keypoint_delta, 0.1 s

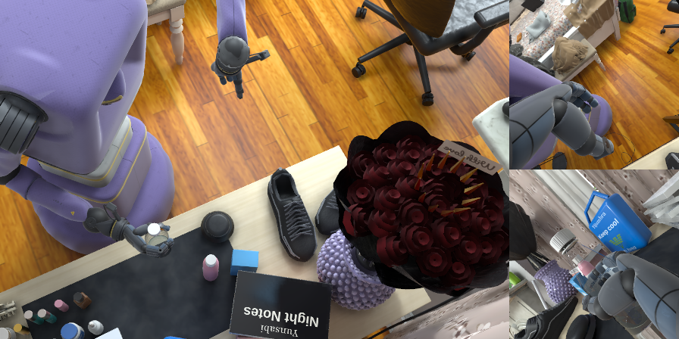R -123 1508 433, 96 3 29, 29 -6 -96, 25, tips 17 23 104, 26 64 106, 7 64 106. L 41 1287 774, 21 93 -31, 46 -38 -81, 58, tips 17 -3 105, 26 -77 107, 7 -77 107. Camera 2337, 7 92 39, 100 -8 0

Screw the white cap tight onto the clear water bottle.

R500500499502499493497500508t501502500i500498500m500500500 L500500500502498496498502503t500501500i500501500m500500499
